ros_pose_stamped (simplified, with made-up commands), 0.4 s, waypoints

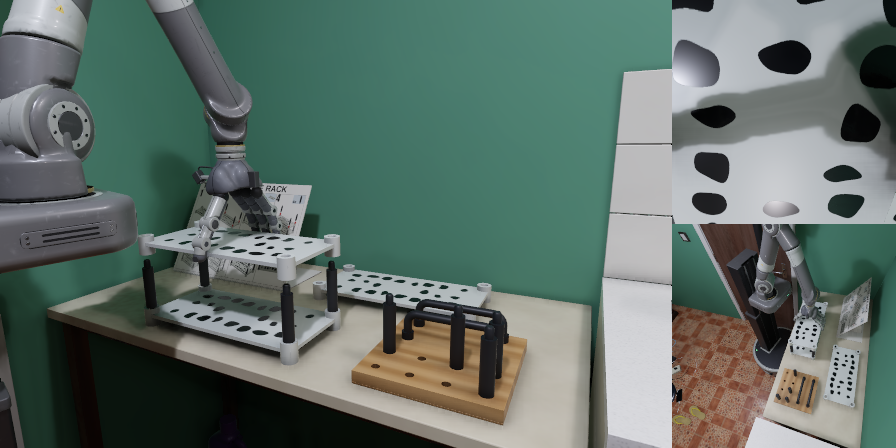R 391 20 186, 0 0 -100, 96 29 0, 152, tips 0 -104 169, 30 101 171, 0 101 171, -30 101 171. Camera -94 -797 410, 67 71 -20, 72 -69 -2
pose: {position: {x: 0.3914, y: 0.0196, z: 0.1858}, orientation: {x: 0.598, y: 0.802, z: 0.001, w: 0.002}}
gripper: {position: 0.1523}
thumb: {thumb_x: 0.0000, thumb_y: -0.1043, thumb_z: 0.1685}
index: {index_x: 0.0303, index_y: 0.1012, index_z: 0.1709}
middle: {middle_x: 0.0000, middle_y: 0.1010, middle_z: 0.1709}
ring: {ring_x: -0.0303, ring_y: 0.1010, ring_z: 0.1710}

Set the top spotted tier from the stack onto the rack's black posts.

pose: {position: {x: 0.3889, y: 0.0203, z: 0.1849}, orientation: {x: 0.598, y: 0.802, z: -0.001, w: -0.001}}
thumb: {thumb_x: 0.0000, thumb_y: -0.0874, thumb_z: 0.1767}
index: {index_x: 0.0303, index_y: 0.0929, index_z: 0.1748}
middle: {middle_x: 0.0000, middle_y: 0.0909, middle_z: 0.1754}
ring: {ring_x: -0.0303, ring_y: 0.0909, ring_z: 0.1755}
